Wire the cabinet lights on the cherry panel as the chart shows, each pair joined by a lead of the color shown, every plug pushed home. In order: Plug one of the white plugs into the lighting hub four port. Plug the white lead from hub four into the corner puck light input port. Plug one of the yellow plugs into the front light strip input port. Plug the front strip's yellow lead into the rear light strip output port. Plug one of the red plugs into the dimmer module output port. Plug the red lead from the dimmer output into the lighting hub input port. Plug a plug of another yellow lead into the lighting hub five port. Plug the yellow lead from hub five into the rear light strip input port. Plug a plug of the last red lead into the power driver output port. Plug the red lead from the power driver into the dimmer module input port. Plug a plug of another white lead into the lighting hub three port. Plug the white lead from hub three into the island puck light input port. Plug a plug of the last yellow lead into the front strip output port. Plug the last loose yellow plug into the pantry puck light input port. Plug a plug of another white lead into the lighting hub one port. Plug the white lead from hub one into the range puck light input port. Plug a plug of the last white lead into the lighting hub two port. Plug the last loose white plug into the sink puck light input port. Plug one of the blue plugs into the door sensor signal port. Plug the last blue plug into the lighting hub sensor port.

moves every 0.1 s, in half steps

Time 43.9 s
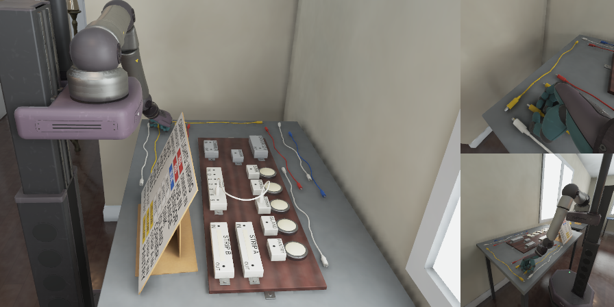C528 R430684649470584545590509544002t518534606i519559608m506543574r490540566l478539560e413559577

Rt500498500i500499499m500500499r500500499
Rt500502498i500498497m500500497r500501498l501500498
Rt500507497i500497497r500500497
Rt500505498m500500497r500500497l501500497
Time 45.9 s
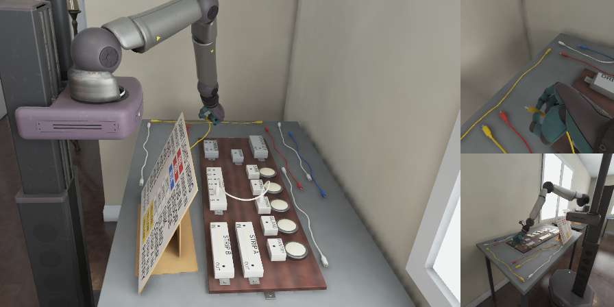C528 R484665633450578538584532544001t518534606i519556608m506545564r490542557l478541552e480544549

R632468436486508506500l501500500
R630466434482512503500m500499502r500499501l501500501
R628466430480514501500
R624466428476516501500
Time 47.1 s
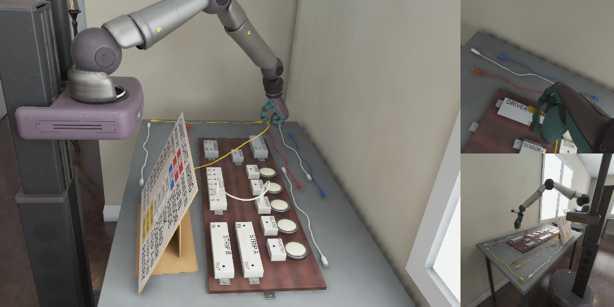C528 R542650593457588520590544497001t518534607i519556608m507544564r490542557l478541553e486535539

R580464380468538503500t500505498m500501499l500500499
R570464374468538505500i501494496r500501499
R558466368470540505500t500506497
R546466361470542507500t501507497i502493496l500500499
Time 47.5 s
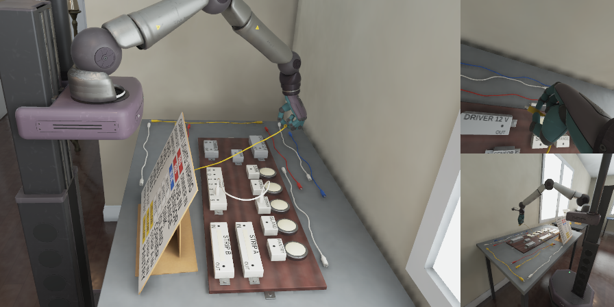C528 R555644573459590514585544471002t518534607i519556608m507545563r490543556l478541552e487535537

R532468357470544507500i501494496m500500499
R518470357472544509500i501493496
R503474354472544511500
R489478352472542511500
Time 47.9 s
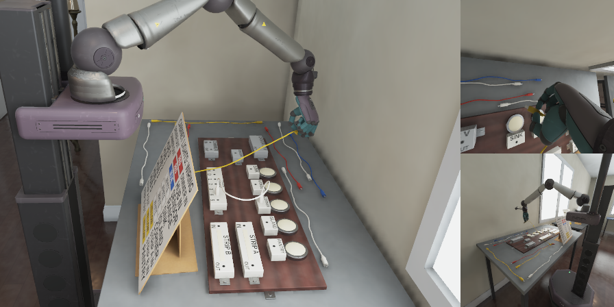C528 R559640550457590510573540444002t518534607i519556608m507545563r490543556l478541551e488533534

R475482353474542513500t500506497i501494496
R460488357474542513500t500507497i501493496
R448492360474542515500
R436496364475540517500
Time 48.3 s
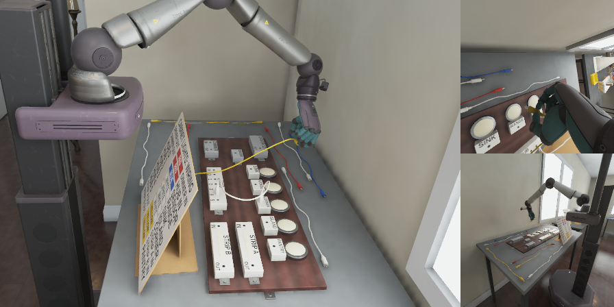C528 R554638527453588507554535423002t518534607i519556608m507545562r490543556l478541551e489530531

R426502370475538517500
R420508373475536519500
R412512379475534523500
R408518385475532527500
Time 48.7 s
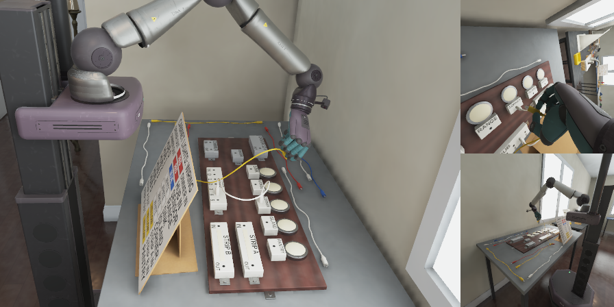C528 R541639507446584506533528410002t518534607i519556608m507545562r490543556l478541551e490529528

R401524389477530531500
R397530395479528535500
R395536401479526537500
R393544407479526537500t500505498i501495497
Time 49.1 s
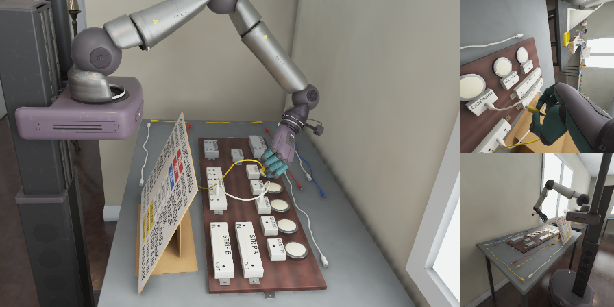C528 R525643489432573507513521403002t518534607i519556608m507545562r490543556l478541551e494534525

R391556415479526535500t500503499i501497498m500500501
R392566421479526533500m500499502r500499501l501500501
R400576431479524531500l501500502
R414582445479522527500m500499502r500499502
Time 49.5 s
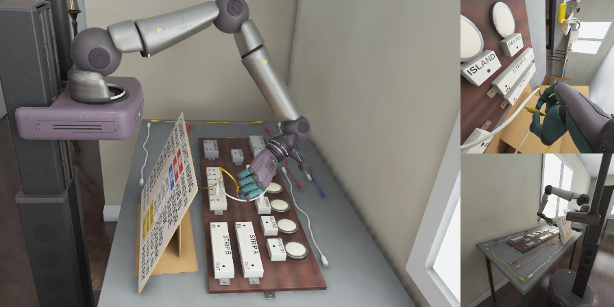C528 R508653477420560510495510401001t518534607i519556608m507544564r490542557l478541552e499546522

R433580458481518521500t500504498i500496498
R451568470486514516500
R467550481490510510500
R480530489494506506500
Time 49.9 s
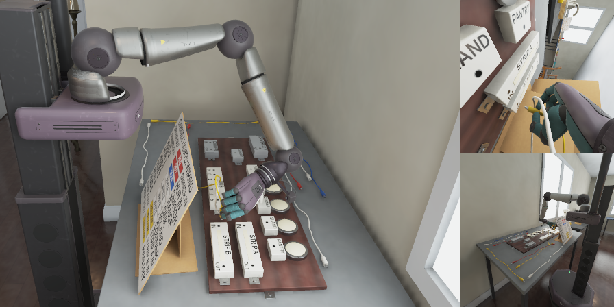C528 R498664471415552512486500401001t518534607i519556608m507544565r490542558l478541553e503561519

hold
hold
hold
hold
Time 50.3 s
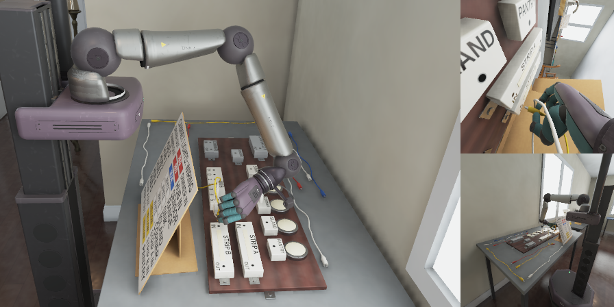C528 R497666471415551512485498401001t518534607i519556608m507544565r490542558l478541553e503563519

hold
hold
R498500500
hold
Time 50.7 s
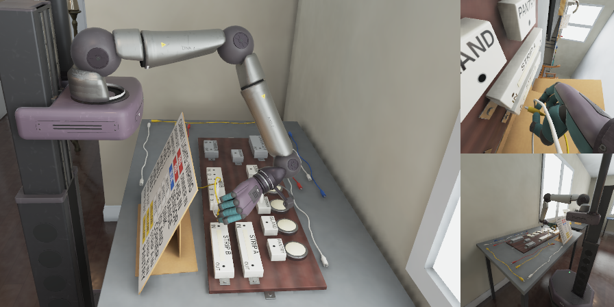C528 R497666471415551512485498401001t518534607i519556608m507544565r490542558l478541553e503563519

hold
hold
hold
hold
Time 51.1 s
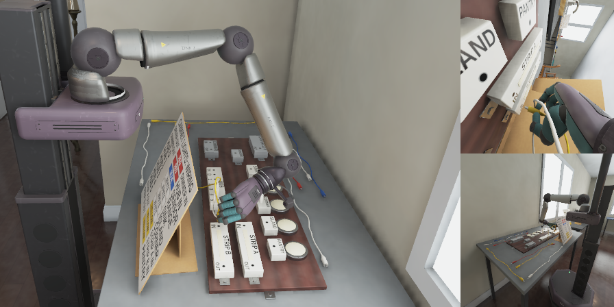C528 R497666471415551512485498401001t518534607i519556608m507544565r490542558l478541553e503563519

hold
R498504498
R498512498
R496516500
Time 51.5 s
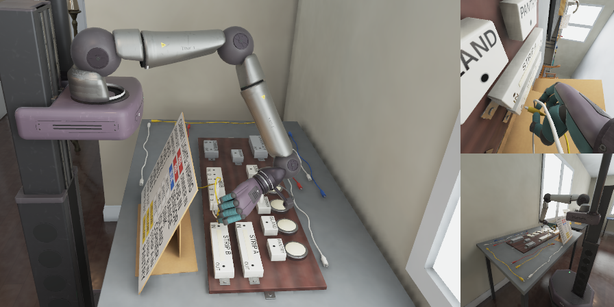C528 R497666471415551512485498401001t518534607i519556608m507544565r490542558l478541553e503564519

R498516500
hold
hold
hold
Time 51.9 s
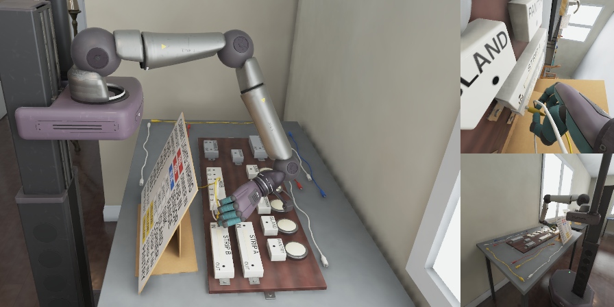C528 R497668471415551512485498401001t517534607i519556608m507544565r490542558l478541553e503566518

hold
R498502496t501508496i501493496m500500501r500500501l500499501
Rt502513493i503488493
R496504496t503519489i504483488m500501500r500500499l501500500
Rt504522486i505480485m500501498l500501498
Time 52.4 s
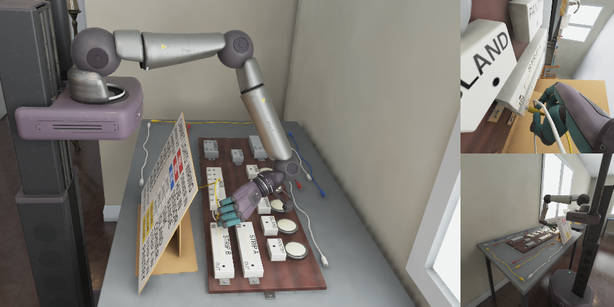C528 R497669471415551512485498401001t517535606i518556608m507544566r490542558l479541553e503566518

R498506498t504524484i505478483r500501498
R498506498m500500498r500501498
R498506498
Rl500500499
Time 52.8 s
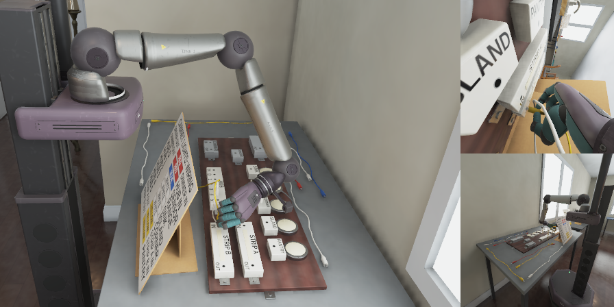C528 R497669470415551512485498401000t517535606i519556609m507545563r490543556l478541552e503566518

hold
hold
R498508500
R500512500
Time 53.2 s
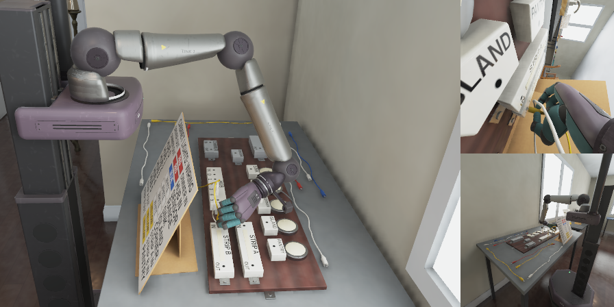C528 R497669470415551512485498401000t516536606i519557609m507544563r490543556l478541551e503566518

R500516500
R502518500
hold
R500516500
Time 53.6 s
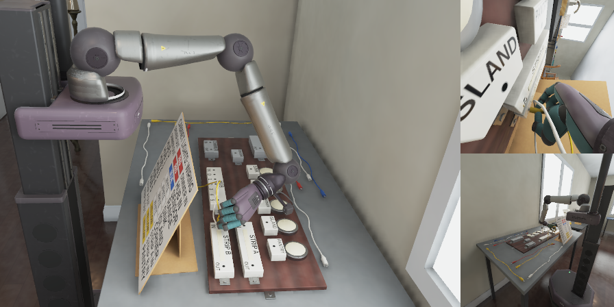C528 R497670470415551512485498401000t514537605i518557610m507544563r490543556l478541551e503568518

Rt506522486i505476481m500501499
hold
hold
hold
hold
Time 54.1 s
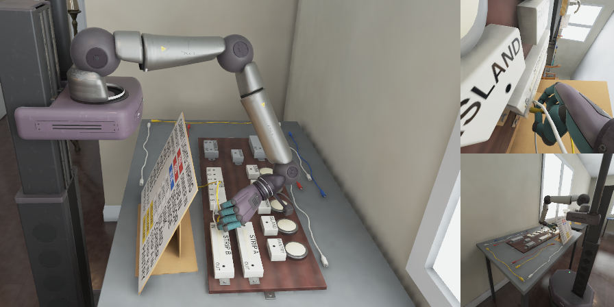C528 R497671470415551512485498401000t514537605i519557610m507545562r490543556l478541551e503569517

R498506504500500500500
R496506506498500500500
hold
R496508506
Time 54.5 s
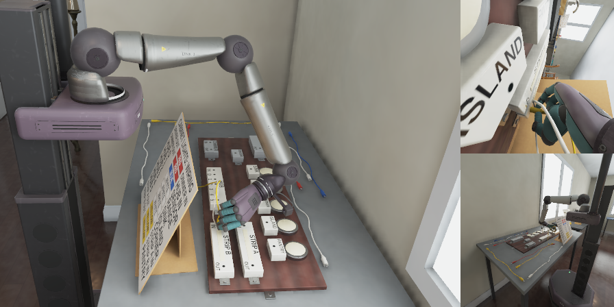C528 R497671471415551512484496401000t514537605i519557610m507545562r490543556l478541551e503569518

R496508504
hold
hold
R498502502t506520488i505478483m500499501l500500501
R498500500t504510495i502490491m500499505r499500503l501499503
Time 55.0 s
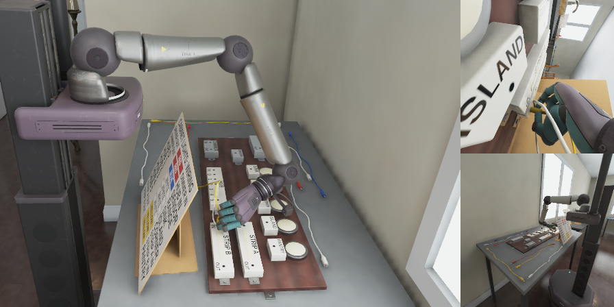C528 R497671471415551511484496401000t514537605i519557610m507545562r490543556l478541551e503569518

R498498500500502500500t504497501i500504497m500500508r500497505l501498507
R502496498t503492501i499509498m500499510r500498505l501499505
R518488495t503490502i499510500r500499503l500499503
R538476491t501492502r500500502l500500502
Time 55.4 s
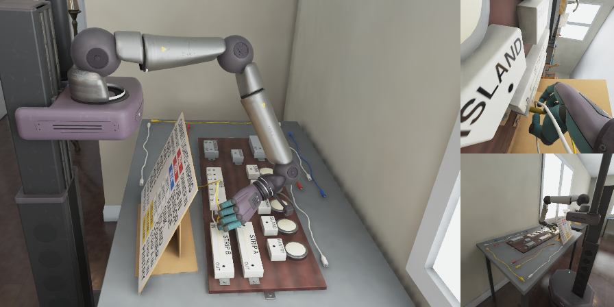C528 R498671471415551512484496401009t518530606i518565607m507544573r490541562l478540557e503569518

R566462488t500497500i500502500r500500502
R582454487502500498500r500500502
R574454490510500490500i500499500r500500502l501500501
R556462500521502479500r500500502
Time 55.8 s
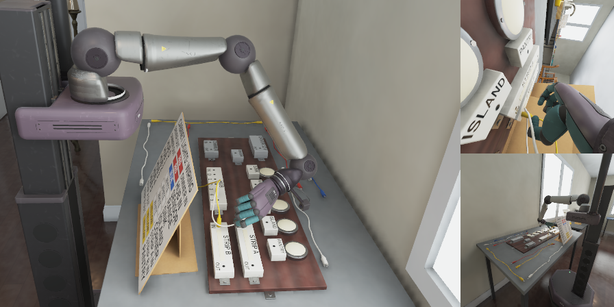C528 R510665469416552513484498401013t518527606i518567607m507544574r490541564l478539559e505567514

R542464509533506467500r500500502
R535462517539510457500l500500501
R535456523542514447500
R533452527542520439500t500502500
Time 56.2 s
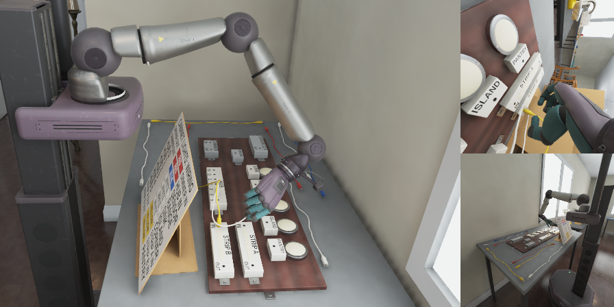C528 R517659472429565528481521404013t518527606i517567608m507544574r490541566l479539560e504551509

R529450535540526435500t500504499i501496499l500500499
R523450541536530433500t500502500i500497500l500499500
R516452555532534433500t500504498i501495498m500500499r500500499l500500499
R514454568528538433500t500499500i499500500m500500501r500499500l501500500
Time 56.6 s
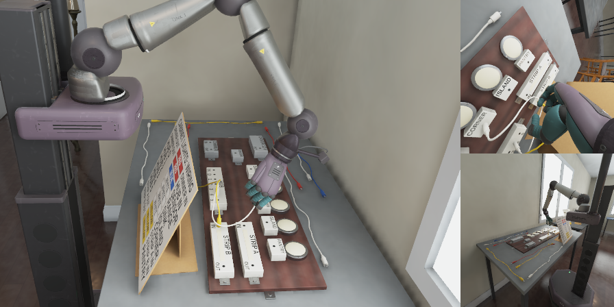C528 R523652480462577552480548414008t518530606i518563607m507543574r490541566l478539559e498527502

R511458586528542433500t500503499i501496499m500500499r500500499l501500499
R511462604528544435500t500499501i500502501m500500501r500500501l500500501
R506468620524546437500
R502472630520548441500
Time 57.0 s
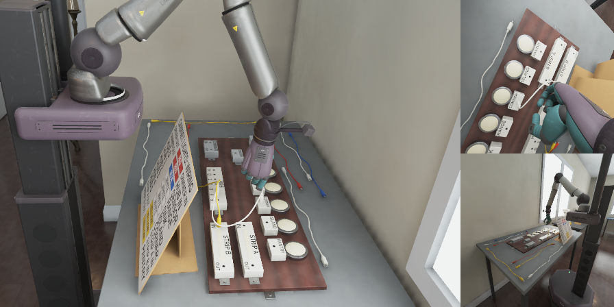C528 R526646497504573568483567428007t518531606i518563607m507543574r490540566l479539560e488511497

R494478634514548446500
R486484632507548454500
R474490631499550462500
R464496627491554468500e500508558
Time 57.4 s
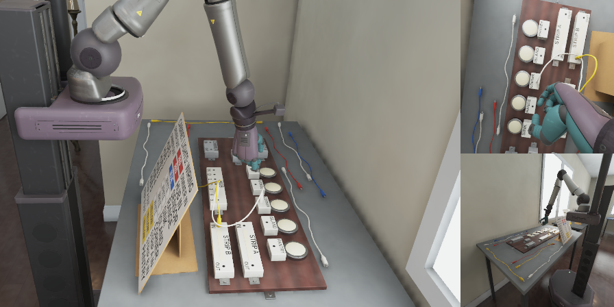C528 R527643519542563565484576437009t518530606i518564607m507543574r490540566l478539560e484506494

R452500615483552473500e492512614
R445504598477546479500
R439508580470540485500
R436512564466538491500
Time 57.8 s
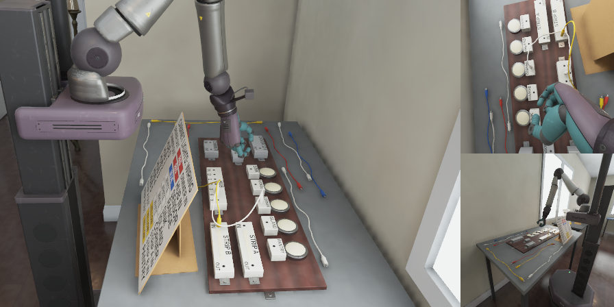C528 R520644535565563544476571433009t518530606i518564607m507543574r490540566l478539560e481508513

R426516556458536497500
R416520553450536500500
R402528549440534508500
R393534547432532514500
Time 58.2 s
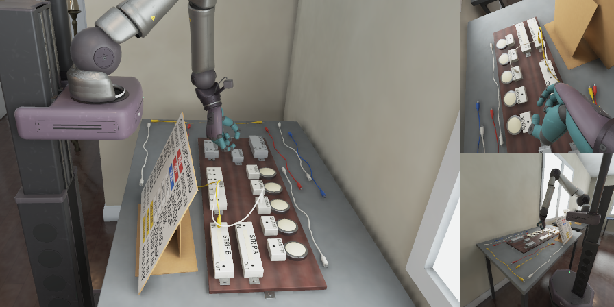C528 R509647543571569513463552423009t518530606i518564607m507543574r490540566l478539560e478516532

R389538541427530522500
R387544539429526528500
R383554538445526534500
R379568540465526539500
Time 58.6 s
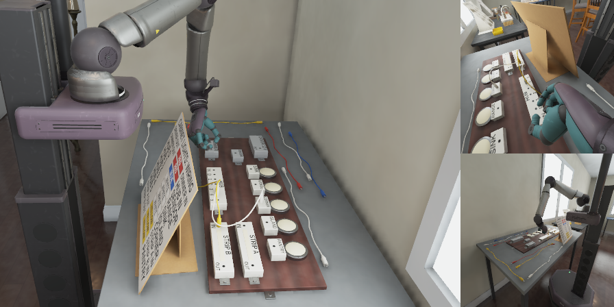C528 R490655549560576475446515417009t518530606i518564607m507543574r490540566l478539560e478535548

R379580536489526536500
R383588532503524532500
R397586519509520522500
R416576507510514514500
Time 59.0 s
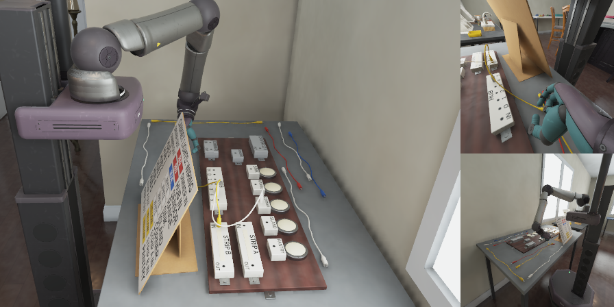C528 R471668554541584464434500425009t518530606i518564607m507543574r490540566l478539560e479551553

R444550500508508508500
R470526499
hold
hold
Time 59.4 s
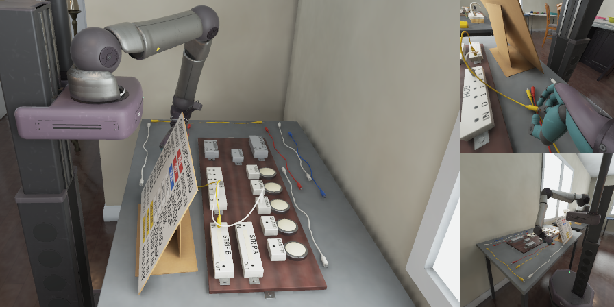C528 R464675554537586466432500427009t518530606i518564607m507543574r490540566l478539560e479556554

hold
hold
R499522472
R498542450500498502500
R498548450
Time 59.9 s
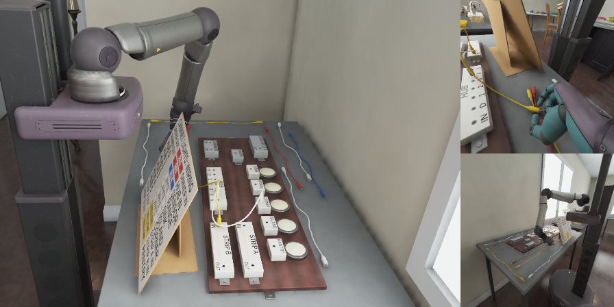C528 R464678551537586466432500427009t518530606i518564607m507543574r490540566l478539560e480558553

R499540468t500505500i500496500
R498528486
R498518496i500495500
R498510498t500500501i501495500
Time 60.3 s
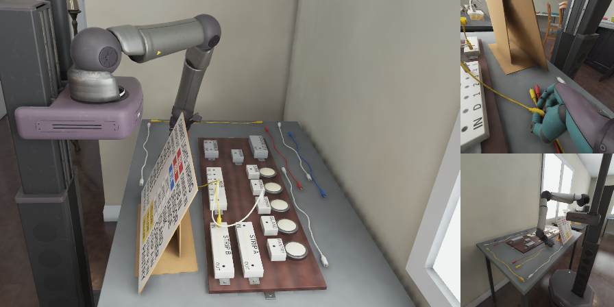C528 R464683548537587466432500426003t518534606i518560608m507543574r490540566l478539560e481562553

Rt500496500i501495500
Rt499496500i500495500
Rt499500500i500499500
Rt500505499i500498499m499500500r500500498l501500498
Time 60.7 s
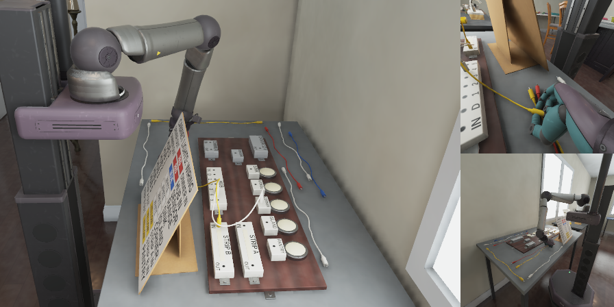C528 R464684548536587466432499426004t518531606i519556608m507544573r490540566l478539560e481563553

Rt501508497i501496497m500500497r500500497l501500497
Rt501508497i501495497
Rm500500497r500500497l501500497
Rm500500497r500500497
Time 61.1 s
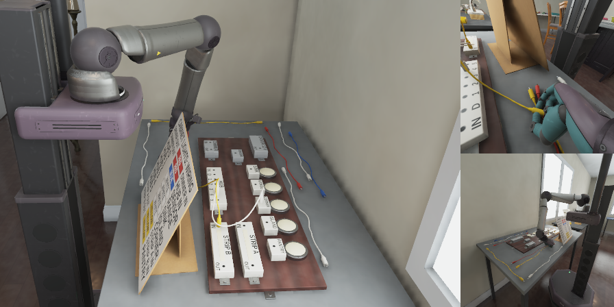C528 R464684548536587466432500426001t518534606i519556607m507544570r490540563l479539557e481563553

Ri501494498m500500497l501500498
Rm500500497r500500497l500500498
hold
Ri501494497m500500497r500500497l500500498
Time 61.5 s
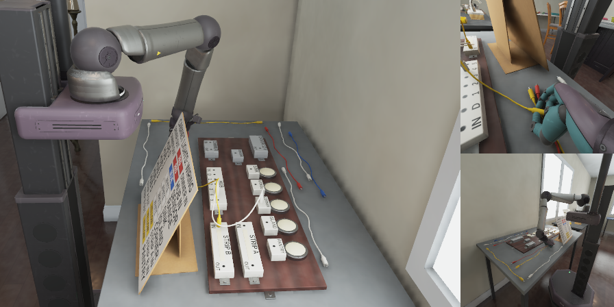C528 R464684548536587466432499426001t518535606i519556608m507544566r490540560l479539554e481563553

hold
Rm500500497r500501498l500501498
hold
hold
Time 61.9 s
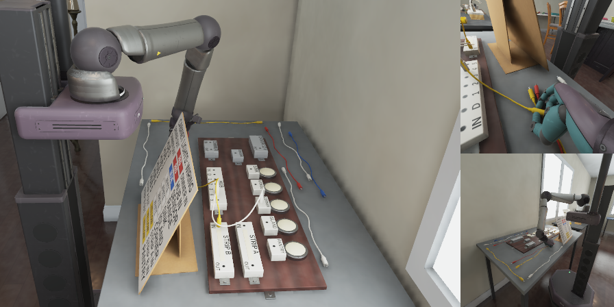C528 R464684548536587466432499426001t518534606i519556607m507544563r491541557l479540552e481563553

Rt500507497m500501499r499501499l500501499
hold
hold
R504484500498494498500i501493497r500502499l500501500
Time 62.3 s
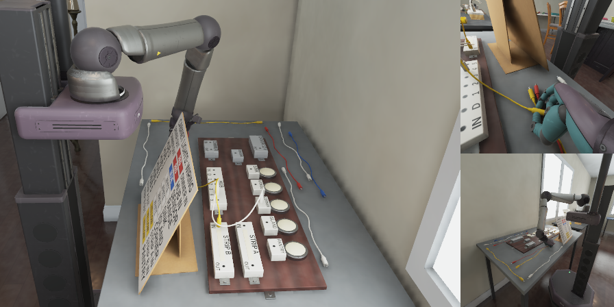C528 R464684548536587466432499426001t517535606i519556607m507545562r490542557l478541551e481563553

R512468502494486496500
R524458513494478496500t501506497i501494497
R535458527496472494500t501504498i501496498
R539482531500470496500t501503499m500500502r500500501
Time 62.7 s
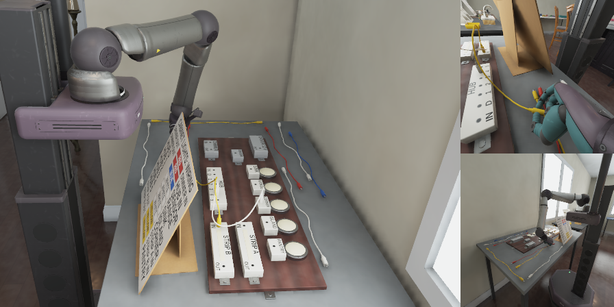C528 R467679550541585468440499420001t517534606i519556608m507545562r490543556l478542551e479559555

R535510527500470498500i501497498r500499502l501499501
R527530517500474498500m500499503
R520534509500480500500i500497499e479528519
R512526502502488500500t500501500i500499500m500500499r500500499l500501500e488518512
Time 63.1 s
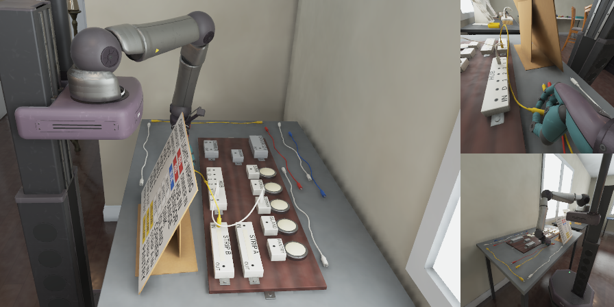C528 R473682554546585474452499412001t518534606i519556608m507544565r490542558l479541552e476561557

Rt500499500i500501500r500501499
Rt500497500i500503500l500501499
Rt500495499i500505499
Rt500494501i499507500m500499504r500499502l500498502
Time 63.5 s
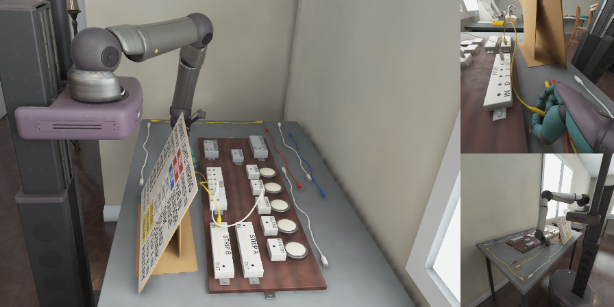C528 R474683554547585476455500411006t518531606i519559608m507545563r490543557l478542551e475562558

Rt500498500i499505500m500499507r500498506l500499503
Rt500501500m500499507l501498506
Rm500500506l500500503
R498498498m500500504r500500502l500500503
